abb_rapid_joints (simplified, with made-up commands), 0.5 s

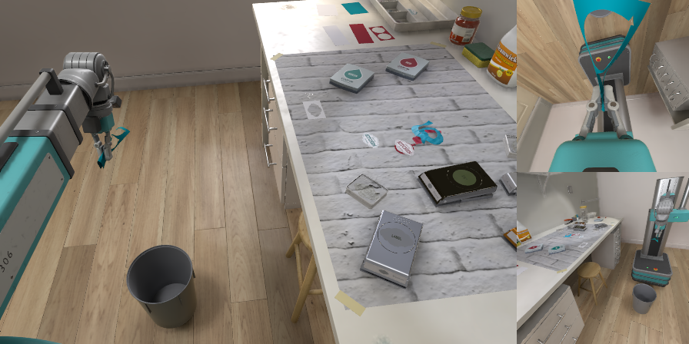R joints 8 56 56 1 -108 3, 576 -71 865, -31 6 -95, -18 -98 0, 2. Torso joints 550. Camera -92 -349 1447, 69 -8 -72, -13 -99 -2
MoveAbsJ [8.0,55.7,55.7,0.9,-108.2,2.6], v10, fine, tool0;
g_MoveTo 1.6;
Set_torso [550.4];

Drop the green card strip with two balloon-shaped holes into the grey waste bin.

g_MoveTo 0.0;
Set_torso [519.8];
